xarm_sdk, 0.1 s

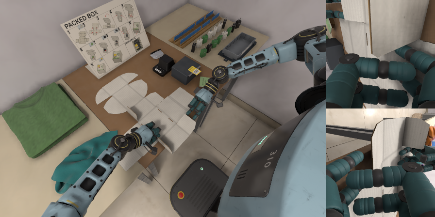R 355 -126 41, 0 84 -54, 0 54 84, 0, tips 19 -30 131, 19 -21 85, -19 -21 85, -19 -24 132. L 417 30 32, 0 -78 -62, -1 62 -78, 0, tips 18 26 129, 19 21 84, -19 21 84, -19 23 131. Base. Camera 209 185 654, 37 -35 -86, -72 -70 -2
right.set_servo_cartesian([354.9, -126.5, 40.7, 123.0, 0.1, 180.0])
right.set_gripper_position(0)
right.move_thumb(18.7, -30.0, 131.0)
right.move_index(18.6, -21.4, 84.9)
right.move_middle(-18.6, -21.4, 84.9)
right.move_ring(-18.6, -24.3, 131.7)
left.set_servo_cartesian([416.6, 29.8, 31.6, -128.3, -0.5, -179.9])
left.set_gripper_position(0)
left.move_thumb(18.2, 25.7, 129.0)
left.move_index(18.6, 21.5, 84.5)
left.move_middle(-18.6, 21.5, 84.5)
left.move_ring(-18.6, 23.3, 130.8)
base.move(0.0, 0.0, 0.0)

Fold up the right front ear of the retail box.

right.set_servo_cartesian([356.2, -124.8, 39.1, 123.0, 0.1, 180.0])
right.move_thumb(18.6, -30.8, 131.2)
right.move_index(18.6, -21.5, 85.0)
right.move_middle(-18.6, -21.5, 85.0)
right.move_ring(-18.6, -25.0, 132.0)
left.set_servo_cartesian([416.1, 29.7, 24.5, -128.0, 0.0, -180.0])
left.set_gripper_position(92)
left.move_thumb(18.2, 49.8, 130.0)
left.move_index(18.6, 21.5, 84.2)
left.move_middle(-18.6, 21.5, 84.2)
left.move_ring(-18.6, 23.7, 130.9)
